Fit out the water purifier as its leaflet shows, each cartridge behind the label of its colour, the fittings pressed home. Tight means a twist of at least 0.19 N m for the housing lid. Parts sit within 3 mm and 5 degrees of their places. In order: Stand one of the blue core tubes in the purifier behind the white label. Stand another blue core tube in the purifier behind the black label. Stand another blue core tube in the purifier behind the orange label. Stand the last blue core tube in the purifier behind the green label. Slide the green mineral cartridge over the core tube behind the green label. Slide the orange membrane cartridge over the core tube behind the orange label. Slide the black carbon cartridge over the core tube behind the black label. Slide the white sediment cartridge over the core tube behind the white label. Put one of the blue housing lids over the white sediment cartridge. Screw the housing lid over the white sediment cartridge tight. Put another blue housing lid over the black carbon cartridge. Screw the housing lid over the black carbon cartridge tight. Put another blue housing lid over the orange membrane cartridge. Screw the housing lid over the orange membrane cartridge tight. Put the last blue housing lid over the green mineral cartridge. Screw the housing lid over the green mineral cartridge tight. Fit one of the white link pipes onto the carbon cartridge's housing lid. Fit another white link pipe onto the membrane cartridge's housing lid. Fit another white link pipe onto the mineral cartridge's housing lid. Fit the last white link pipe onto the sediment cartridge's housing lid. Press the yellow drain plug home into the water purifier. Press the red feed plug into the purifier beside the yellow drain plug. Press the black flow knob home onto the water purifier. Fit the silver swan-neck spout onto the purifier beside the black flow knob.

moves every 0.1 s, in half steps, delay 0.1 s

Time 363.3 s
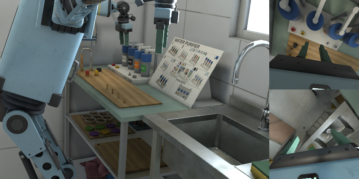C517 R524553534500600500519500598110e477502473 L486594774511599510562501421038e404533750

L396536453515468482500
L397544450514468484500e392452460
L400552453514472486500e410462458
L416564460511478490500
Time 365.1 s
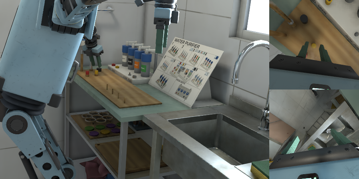C517 R524553534500600500519500598110e477502473 L453625759520593530583500444038e381524742

L502540499
L502530499
L499516498
L499506498
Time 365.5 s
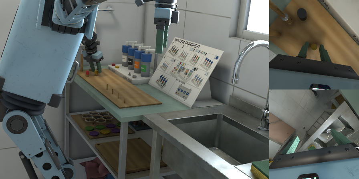C517 R524553534500600500519500598110e477502473 L453631758520593529583500443038e385527744

L500502500
hold
L501500502500500500462
hold
L500500500
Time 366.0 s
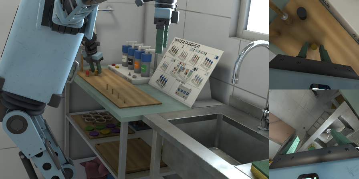C517 R524553534500600500519500598110e477502473 L453631759520593530583500444028e385527744

hold
hold
hold
L500482500
L501460502
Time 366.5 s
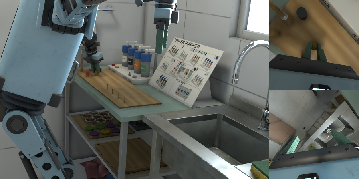C517 R524553534500600500519500598110e477502473 L453631758520593529582500443018e384526744

L512438515500502500500
L525424534500506500500e479486488
L544426558500514500500e495498498
L561438582500522500500e519510510
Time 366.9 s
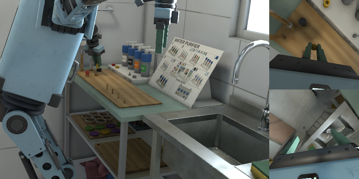C517 R524553534500600500519500598110e477502473 L457617764521593529581500441018e381523742

L572456593498526501500
L572470593500526500500
L560496578502520499500
L544520558502514499500
